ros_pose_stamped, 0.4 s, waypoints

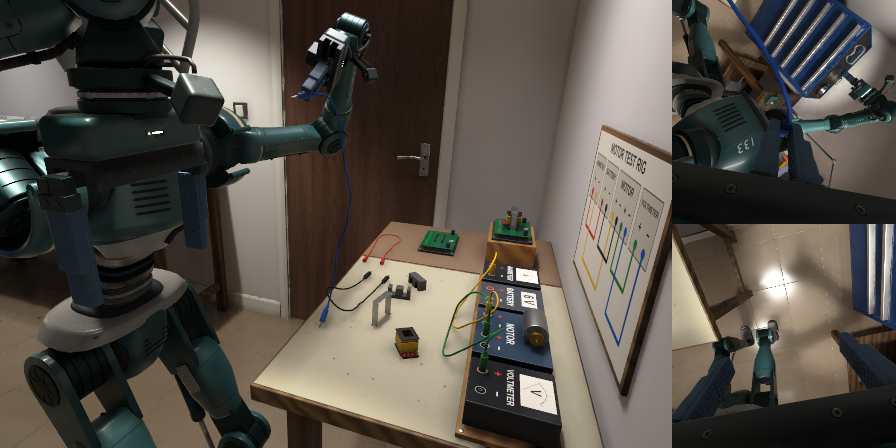R 375 -314 357, 0 0 -100, 0 -100 0, 110. L 296 185 484, -13 -81 -57, 42 -56 71, 10. Base. Camera 639 -561 500, -34 88 -32, 93 36 1
right_pose: {position: {x: 0.3748, y: -0.3138, z: 0.3566}, orientation: {x: 1.000, y: 0.000, z: 0.000, w: 0.000}}
right_gripper: {position: 0.1100}
left_pose: {position: {x: 0.2955, y: 0.1854, z: 0.4844}, orientation: {x: 0.871, y: 0.162, z: -0.154, w: 0.438}}
left_gripper: {position: 0.0100}
base: {forward: 0.0000, left: 0.0000, turn_left: 0.000}

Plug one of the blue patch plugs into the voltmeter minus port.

right_pose: {position: {x: 0.3752, y: -0.3142, z: 0.3568}, orientation: {x: 1.000, y: 0.000, z: 0.000, w: 0.000}}
left_pose: {position: {x: 0.3158, y: 0.0699, z: 0.5329}, orientation: {x: 0.891, y: 0.033, z: 0.062, w: 0.448}}
left_gripper: {position: 0.0000}
